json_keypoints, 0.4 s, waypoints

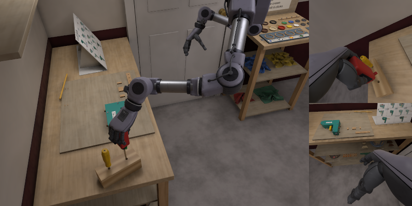R 222 -65 1049, -37 43 -82, 92 6 -39, 96, tips 15 -12 123, 26 105 124, 5 106 125, -16 106 122, -40 102 103. L 432 687 1090, 0 1 -100, -57 -82 -1, 35, tips 15 -23 124, 23 -72 125, 5 -73 125, -12 -65 121, -32 -66 109. Base. Camera 133 1263 1846, 19 -71 -68, -97 -23 -4
{"right": {"points": [266.2, -116.8, 1147.6, 168.3, -68.0, 1071.5, 275.1, -61.3, 1026.7], "thumb": [15.0, -12.1, 123.1], "index": [25.9, 105.4, 124.4], "middle": [5.0, 106.3, 125.3], "ring": [-16.1, 106.2, 121.7], "little": [-39.7, 102.0, 103.2]}, "left": {"points": [432.0, 685.8, 1209.6, 415.8, 664.7, 1089.4, 447.3, 709.7, 1089.8], "thumb": [14.7, -22.9, 124.0], "index": [22.8, -72.4, 125.4], "middle": [5.0, -73.2, 125.0], "ring": [-12.4, -64.8, 121.2], "little": [-32.1, -66.3, 109.3]}, "base": [0.0, 0.0, 0.000]}

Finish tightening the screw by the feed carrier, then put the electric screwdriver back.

{"right": {"points": [266.5, -116.4, 1147.6, 168.6, -67.6, 1071.5, 275.4, -60.9, 1026.8]}, "left": {"points": [432.1, 685.8, 1192.8, 420.4, 671.2, 1072.7, 443.0, 703.5, 1073.0], "thumb": [24.9, -78.7, 91.3], "index": [19.8, -35.2, 109.4], "middle": [5.0, -50.7, 116.0], "ring": [-12.5, -64.7, 121.5], "little": [-32.5, -66.1, 109.3]}}
